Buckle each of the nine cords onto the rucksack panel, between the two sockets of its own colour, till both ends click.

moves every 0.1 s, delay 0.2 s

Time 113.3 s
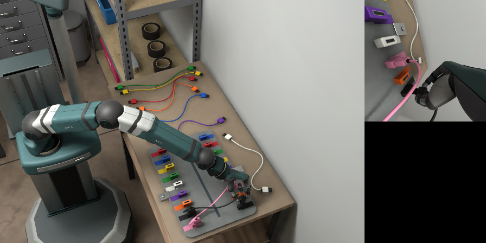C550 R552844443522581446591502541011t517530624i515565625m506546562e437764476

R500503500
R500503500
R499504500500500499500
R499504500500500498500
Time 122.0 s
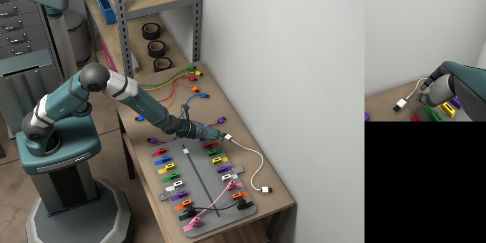C550 R535838513549573548581481445003t515534624i516558626m507544574e425742499

R499508510515506500500t500506499i501495498m500500498
R500506508512504500500t499498501i499506501m500500501
R500504506508503500500
hold
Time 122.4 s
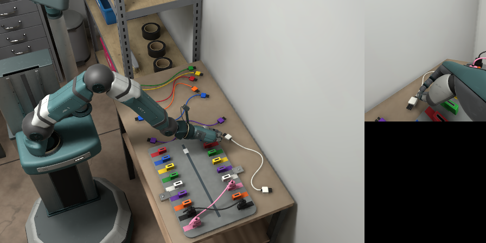C550 R534841519555559559575495434000t516538624i517552624m506544573e427746500

hold
hold
B498500500
B490500500
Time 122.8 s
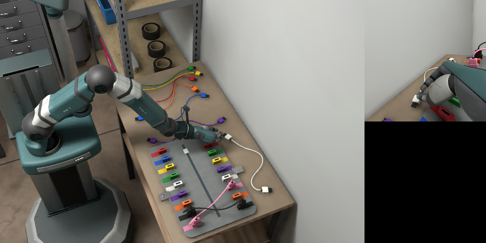C550 R534842520557555562573500432000t515537624i516557625m506544574e428747501

B479500500
B468500500
B459500500
B450500500
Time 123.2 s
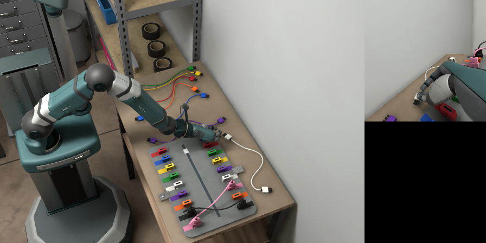C550 R533842524557555562574500432000t515536624i516557625m506544574e427747505

B443500500
B438500500
B435500500
B433500500
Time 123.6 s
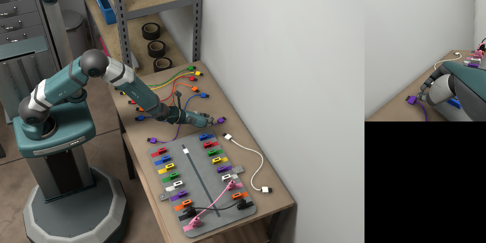C550 R525842544557555562574500432000t515536624i516557625m506544574e419747524

B434500500
B437500500
B441500500
B446500500
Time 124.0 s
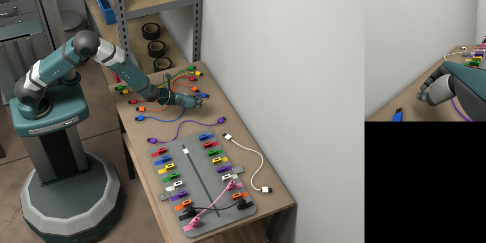C550 R514842570557555561574500432000t515536624i516557625m506544574e408747551

B454500500
B463500500
B474500500
B485500500
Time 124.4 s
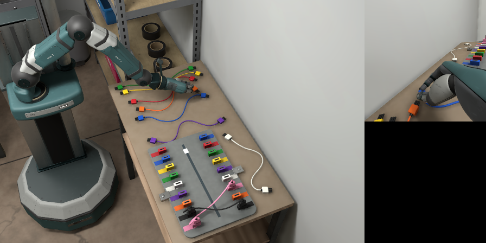C550 R505842592557555561574500432000t515536624i516557625m506544574e399747573

hold
hold
R502506505500499500500 B500500500
R503512513500498500500
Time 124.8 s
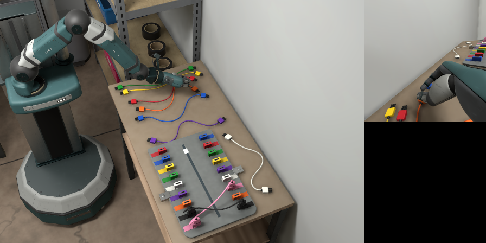C550 R503842599557555561574500432000t515536624i516557625m506544574e396747580

R505518520500497500500
R507522522501497500500
R507524521501497500500
R505524518500497500500
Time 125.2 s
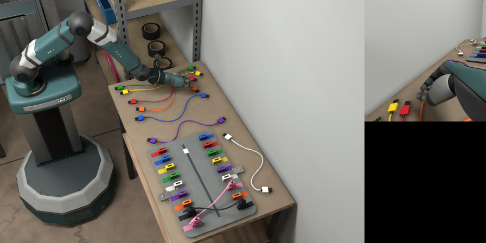C550 R504847604555555563575500434000t515536624i516557625m506544574e399751582

R502521510
R500516502
R495509497
R491503494500501500500
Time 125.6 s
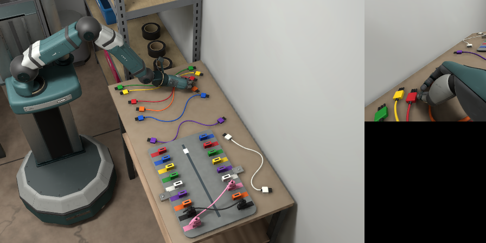C550 R506857611553555565578500437000t515536624i516557625m506544574e404759586

R489501492
R487501490500501500500
R484501488500502500500
R484500485500502500500
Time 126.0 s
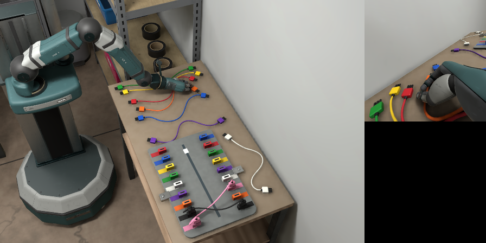C550 R503859609553555565577500436000t516537624i516558625m506544574e404759585

R485500482500503500500t498502500i500499500
R487501478500503500500t499506498i501495498m500500498
R492501474500504500500t500510497i502491497m500500497
R496500472500505500500t499508498i501493498m500500497
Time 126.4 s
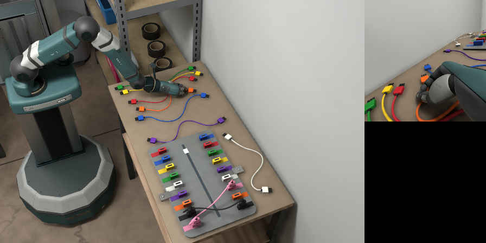C550 R497859603556554563575500434000t516537624i516557625m506544574e403756582

R497500472500505500500t499506498m500500497
R497500474500505500500t499502500i500499500m500500497
R496500476500504500500t499499500i500501500m500500497
R496500478500504500500m500500497
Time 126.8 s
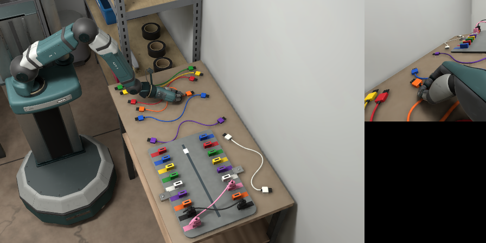C550 R494859591560554559570500429000t516542623i517553624m506544571e402755578

R495500480500503500500t499500500
R494500483500503500500m500500499
R494500485500503500500t499500500i500501501m500500501
R495500487m500500502
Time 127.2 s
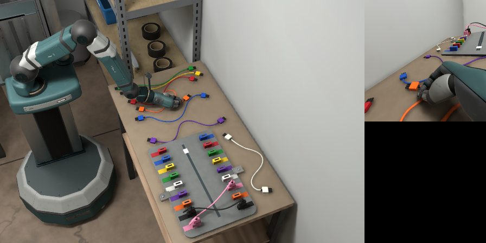C550 R493859582563554556566500425000t516541623i517554624m507544567e402754573

R496500489500502500500t499499500
R497499492m500500502
R497494497i500501500m500500502
R498487502t499499500i499502500
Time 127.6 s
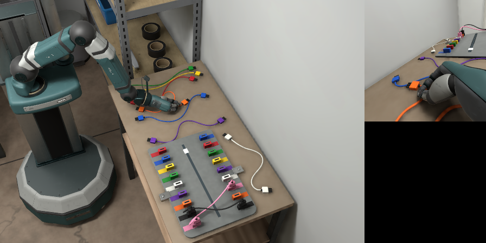C550 R490859576565554553563500423000t516540624i517555625m507544569e401753571

R506485511500498500500t499494501i499505501m500500502
R515487518499496500500t500486501i499513501m500500502
R520491523499496500500t500482501i499517501m500500502
R521494523500496500500t500485500i499514500m500500502
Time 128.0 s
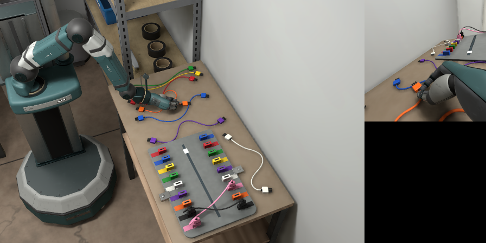C550 R491855578565554554564500423000t515538624i516557625m507544571e399750572

R518496519500497500500
R513497514500498500500
R507498507
R502499502
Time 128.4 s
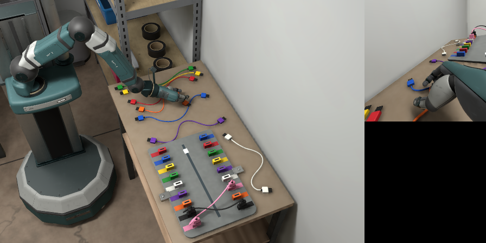C550 R499852587561554557568500427023t515521624i515573626m507544573e400751575

R500500500500500500500
hold
Rt500506500i500494500
hold
R499500499i500494500
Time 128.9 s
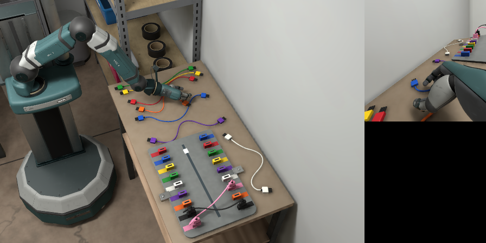C550 R501852589561554558569500428024t515520624i515574626m507544574e400752576

R497500492499501501500t500504500i500495500
R495500484498502503500i500495499
R493501475497502504500t501512497i502486496m500500498
R492502470496503504500t500503499i500495499m500500501
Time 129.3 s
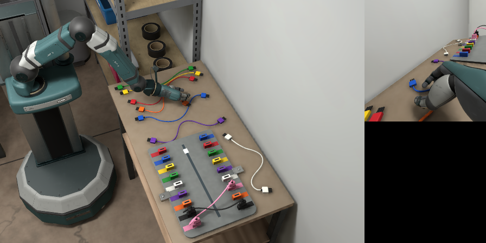C550 R500852586561556557569500427014t515526624i515567626m507544574e400751576

R492507471496503504500t501509498i502491498m500500499
R493511476497502504500t499496502i499507502m500500502
R496514485
R499514494499500501500
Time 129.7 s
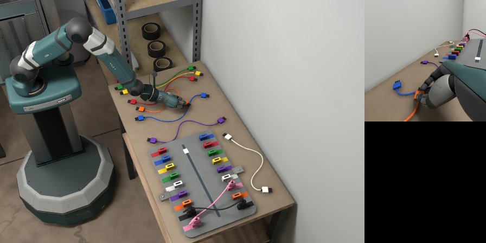C550 R497854575559562551565500424002t516534623i517557624m507544573e399749571

R500509501499499501500
R500502505498498502500t500499500
R500500508497497502500
R501500509497496503500t499498500
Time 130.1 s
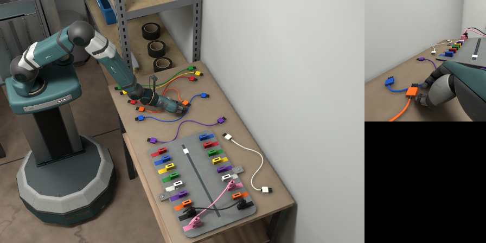C550 R496859573558565550566500424009t516530625i515564625m507544575e400752569

R501500509497496503500
R501500510497496503500t499497500
R501500512496495504500t498497500
R501499513495495504500
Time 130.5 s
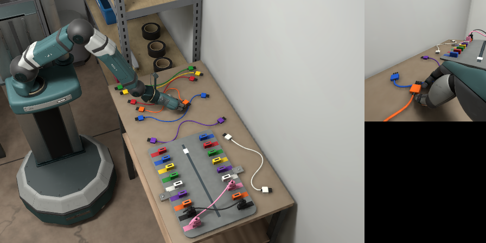C550 R496859576552569550569499428009t516530624i515565625m507544575e400751571

R502500514495494504500t498497500
R503500515495494504500
R506500515495493504500
R508500516494493505500t498497501
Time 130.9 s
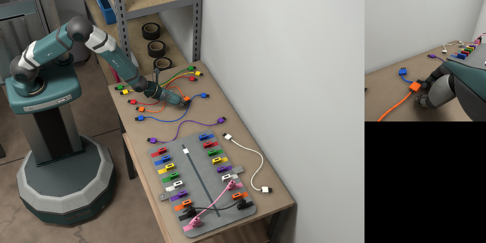C550 R497858582544575549575499434010t516529624i515565625m507544575e399750573

R511500517494492505500
R514500517494492504500
R516500516494492503500
R517501515494492503500
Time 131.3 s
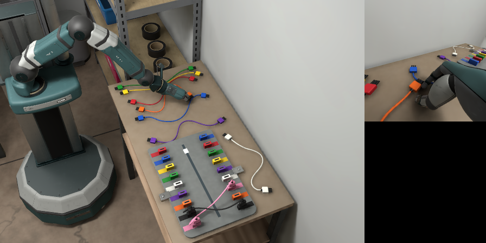C550 R500858589533582546582499443012t515528624i515565625m507544575e399750576

R518501514494493503500
R518501513495493503500t499500500
R518501512495494502500t499501500
R517501511496494502500
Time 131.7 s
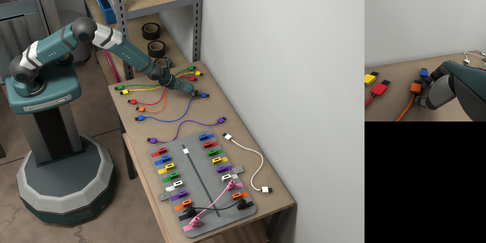C550 R507858595523588542588499453013t514526625i515565625m507544575e402754579

R516501509496495502500t500502500
R515501508496495501500
R514501508497496501500t501502500
R513501508497496501500t501503500
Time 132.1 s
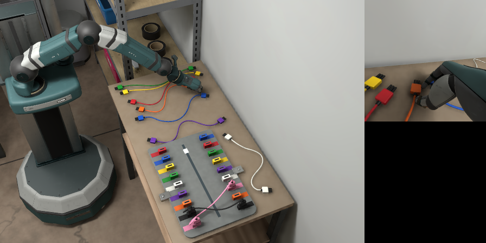C550 R514858600516591538592500461013t514527625i515565625m507544575e405760581

R511501506497496500500
R509501505498497500500t501502500
R507501504499498501500
R506500503499498500500
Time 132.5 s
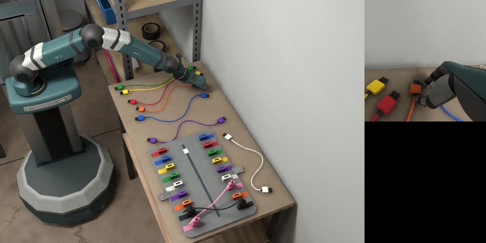C550 R518858603513593534594500467011t514529625i515565625m507544575e408765582

R502492501
R498484499501501499500t501507499i500495500
R491484500505505496500t500506500
R484490502509508494500t500505500i500495500
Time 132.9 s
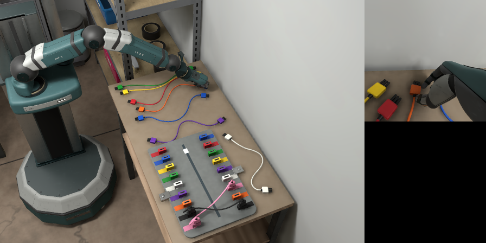C550 R520856604511594534595500468010t515530625i515565625m507544575e408767583

R480495504511509493500t500504499i501495499m500500499
R479498505513510492500t502517494i503483494m500500497
R479500505514510491500t500506498i501494498m500500499
R479500506514509492500t501511496i502490496m500500497
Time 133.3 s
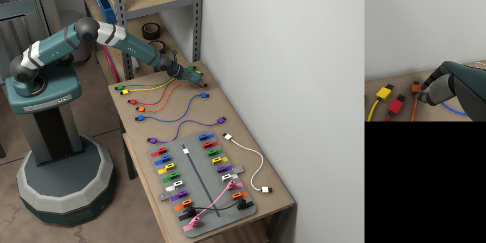C550 R513852605524587544590496457000t515537624i516558625m507544574e404758583

R479501506515508492500t500503499i500498499m500500497
R480501506515508492500t500498501i500503501
R481501506514507493500t500497501i499503501m500500497
R483500505513505494500t500495502i499505502m499499504
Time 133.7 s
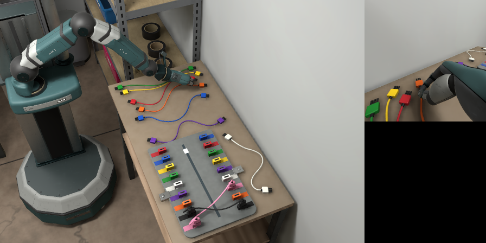C550 R505851608541571557583496444000t516542622i517553623m507544571e400752584

R486500504511504495500t500502500i500499500m499499504
R491501504508503496500t500508497i501492497m500500501
R495501503t500498500i500500501m500500502
hold
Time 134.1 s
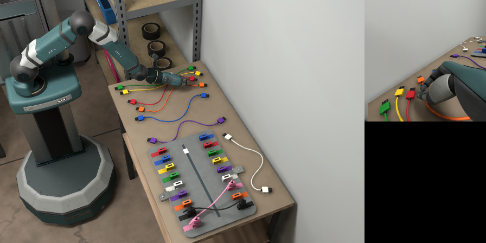C550 R499851610552556565578500438000t516540624i516556625m506543573e399751585

Rm500500502
hold
R501500500
R505502502500500500500
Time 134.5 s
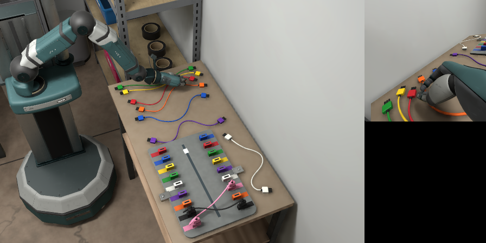C550 R498851611553554565578500437000t515537624i516557626m506543574e399751585

R510506505
R510512505500499500500
R508516503
R504515501
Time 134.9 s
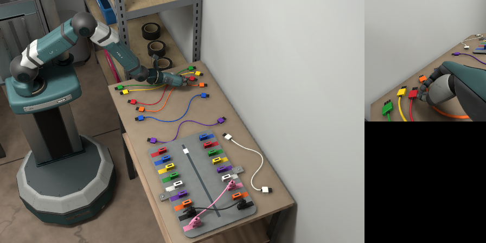C550 R501853612552554566578500438000t515537624i516557626m506543574e401753586

R501512500
R501507495500501500500
R502502490
R503500487500502500500
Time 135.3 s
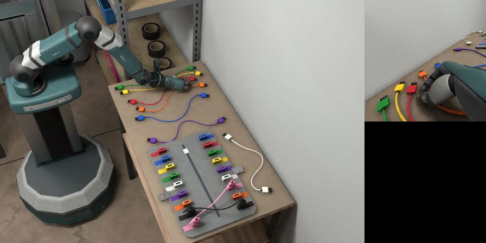C550 R503859612552555566578500438000t515537624i516557626m506543574e404759586

R503500486500502500500
R503500485500503500500
R503500484500503500500
R503500485500503500500
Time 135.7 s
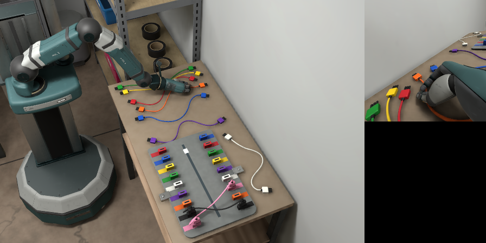C550 R504859607554555564576500435000t516537624i516557626m506543574e404759584

R503500486
R503500487500502500500
R502500488500502500500
R502500491
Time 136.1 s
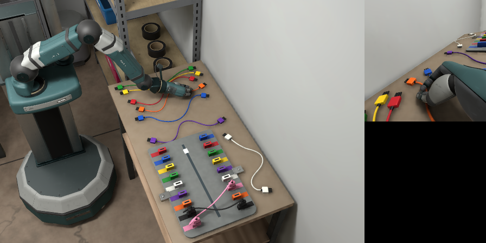C550 R505859601556554562574500433000t516537624i516557626m506543574e405760582

R501499493500501500500
R500494496
R501487499t499494500i499506499
R507484499t499483500i499517499
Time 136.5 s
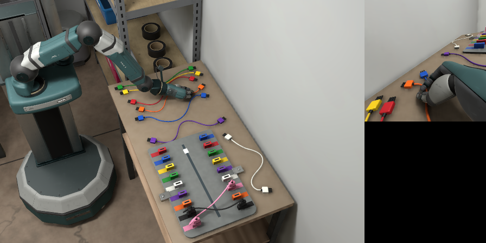C550 R506859597558554561573500431000t516537624i516557626m506543574e405760580

R513484497
R515490496500501500500
R513495496
R508498497
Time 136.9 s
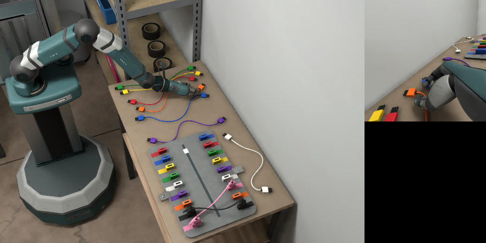C550 R510852597558554560572500431020t515522624i515572625m506543574e404757579

hold
hold
hold
R504504504498499501500
R508509508497497503500
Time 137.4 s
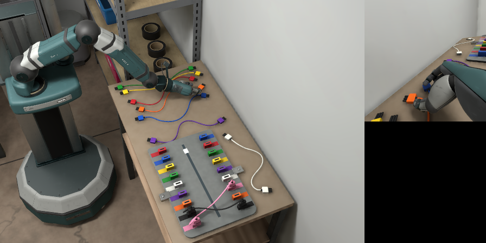C550 R513852596558554560572500430024t515520624i515574625m506543574e404758579

R512513513497497503500
R513514515498497502500
R511511513498497501500
R508508509
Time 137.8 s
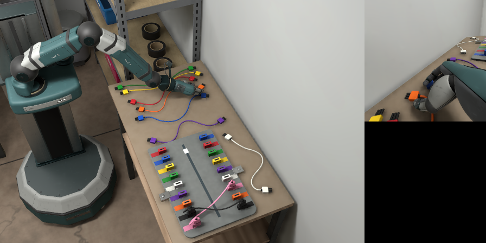C550 R516855599555558560574500433024t515520624i515574625m506543574e406762580

R504504505
hold
hold
Rt500505500i500496500
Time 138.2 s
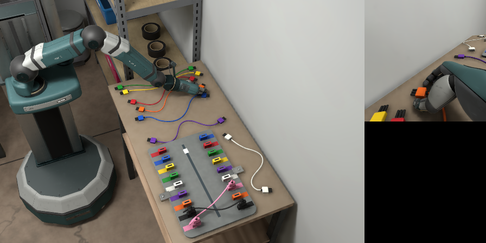C550 R519859603552560561576499435024t515520624i515574625m506543574e408766582

hold
hold
Rt500503500i500496500
Rt500503500
Ri500496500
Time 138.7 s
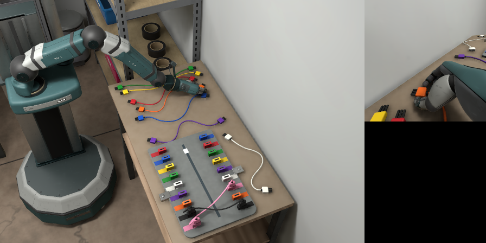C550 R520859603552560561576499435018t516524624i515570625m506543574e408767582

Rt500503500i500496500
Rt500503500i500496500
Rt499503500i500496500
Rt500504499i501495499
Rt501517495i503483494m500500497
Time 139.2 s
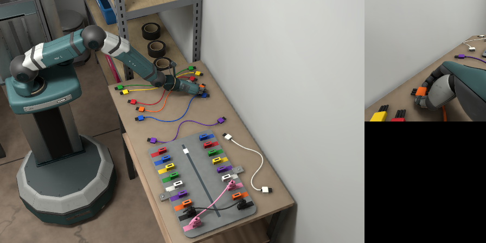C550 R520859603552560561576499435013t516527624i515566625m506543574e408767582

Rt502528489i504473488
Rt503531488i505471487m500500497
Rt503531488i502471487m500500497
Rt504530488m500500497
Rm500500497
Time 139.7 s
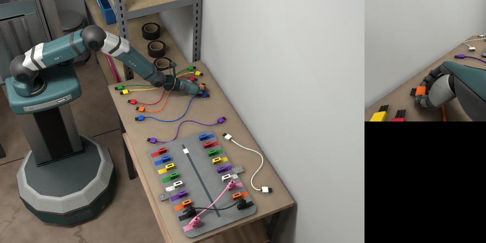C550 R520859603552560561576499435009t515529624i521563625m506543571e408767582

Rm500500497
R500501500
Rm500500497
hold
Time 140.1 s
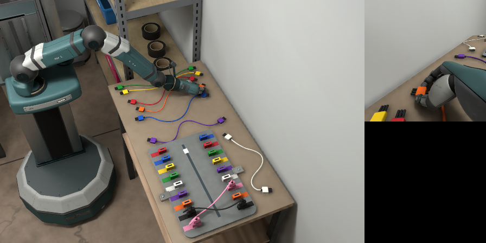C550 R520859603552560561576499435009t516530624i518564625m506544568e408767582

Rt505530488m500500497
hold
hold
R497490498i503471487m500501498
